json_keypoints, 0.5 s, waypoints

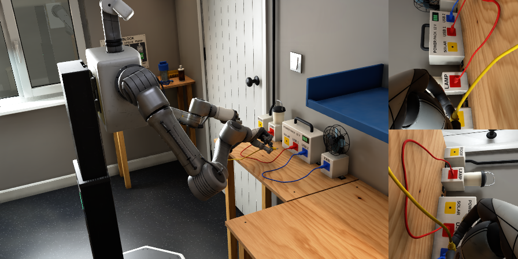R 629 -178 86, 66 -41 -63, 61 78 13, 0, tips 18 41 122, 19 62 124, 7 49 68, -11 46 60. L 629 165 83, 65 41 -64, -61 78 -12, 0, tips 18 -41 122, 19 -63 124, 7 -48 68, -11 -46 60. Camera -212 -1528 845, 32 87 -38, 93 -37 -7
{"right": {"points": [549.5, -129.3, 161.0, 623.0, -186.2, 84.4, 635.1, -170.5, 87.0], "thumb": [18.0, 40.7, 122.4], "index": [19.3, 62.2, 124.0], "middle": [7.0, 48.6, 67.8], "ring": [-11.0, 46.2, 60.3]}, "left": {"points": [551.1, 115.4, 159.4, 623.2, 172.6, 81.8, 635.5, 157.0, 84.3], "thumb": [18.1, -40.7, 122.0], "index": [18.8, -62.6, 123.5], "middle": [7.2, -48.5, 67.6], "ring": [-11.1, -46.4, 59.9]}}

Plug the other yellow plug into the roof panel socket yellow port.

{"right": {"points": [594.4, -92.2, 144.2, 683.6, -117.2, 67.2, 687.6, -97.6, 68.1], "thumb": [21.0, 69.4, 107.5], "index": [24.7, 34.1, 104.9], "middle": [7.0, 48.6, 67.7], "ring": [-11.0, 46.4, 61.0]}, "left": {"points": [596.8, 155.5, 142.9, 684.7, 180.9, 64.6, 688.7, 161.4, 65.3], "thumb": [22.1, -67.6, 107.9], "index": [24.8, -36.7, 106.5], "middle": [7.2, -48.7, 68.3], "ring": [-11.1, -46.4, 59.8]}}
